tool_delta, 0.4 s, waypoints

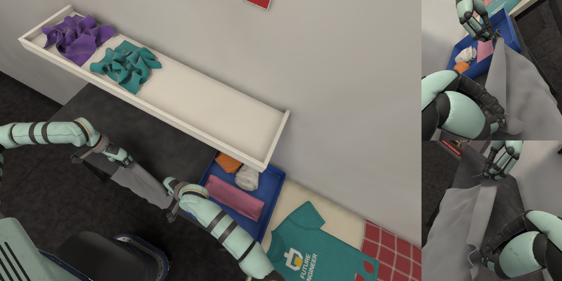R -55 826 206, -9 99 -4, -59 -3 80, 0, tips 12 41 101, 17 47 105, 3 44 103. L -234 826 301, 3 99 -10, -99 4 10, 0, tips 14 -37 102, 18 -48 105, 3 -48 104. Base. Camera 1776, 10 89 45, 99 -12 0

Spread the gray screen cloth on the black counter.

R441526536500499501500t503509495i499489495m500498499 L439479536500499497500t501488495i499511496m500504498 B500500500
